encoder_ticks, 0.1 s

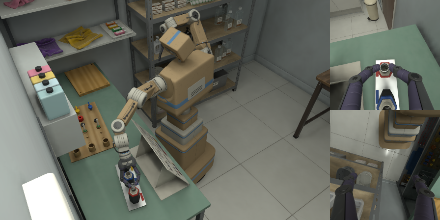R joints 144 18 -97 108 -84 48 90, 314 -146 238, 0 0 -100, 0 100 0, 126, tips 0 -74 146, 0 74 147. L joints 42 134 -119 58 -42 28 -83, -316 788 161, -52 26 -81, 45 89 0, 16, tips 0 15 146, 0 -17 146. Torso joints 348. Base. Camera -976 1237 1400, 50 -53 -68, -73 -68 -1
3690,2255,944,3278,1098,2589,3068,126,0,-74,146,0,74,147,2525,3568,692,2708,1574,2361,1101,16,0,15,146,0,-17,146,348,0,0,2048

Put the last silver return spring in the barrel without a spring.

3690,2255,944,3278,1098,2589,3069,126,0,-74,146,0,74,147,2527,3567,691,2708,1575,2359,1101,1,0,3,141,0,-1,140,348,0,0,2048
